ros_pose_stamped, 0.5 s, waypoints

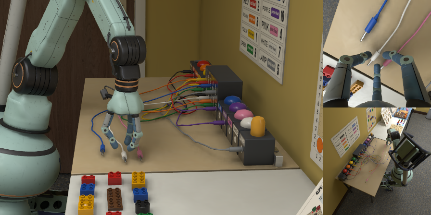R 115 -461 779, -3 2 -100, 98 -19 -4, 31, tips 0 -24 147, 20 12 146, -20 11 146. Base. Camera -372 -1710 1292, 41 86 -29, 90 -43 1
pose: {position: {x: 0.1154, y: -0.4605, z: 0.7790}, orientation: {x: -0.772, y: -0.635, z: 0.006, w: 0.021}}
gripper: {position: 0.0307}
thumb: {thumb_x: 0.0000, thumb_y: -0.0236, thumb_z: 0.1469}
index: {index_x: 0.0200, index_y: 0.0119, index_z: 0.1464}
middle: {middle_x: -0.0202, middle_y: 0.0115, middle_z: 0.1464}
base: {forward: 0.0000, left: 0.0000, turn_left: 0.000}

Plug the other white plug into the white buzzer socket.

pose: {position: {x: 0.1187, y: -0.4609, z: 0.7513}, orientation: {x: -0.772, y: -0.636, z: 0.007, w: 0.019}}
gripper: {position: 0.0306}
index: {index_x: 0.0198, index_y: 0.0120, index_z: 0.1465}
middle: {middle_x: -0.0204, middle_y: 0.0115, middle_z: 0.1464}
base: {forward: 0.0001, left: -0.0001, turn_left: 0.000}
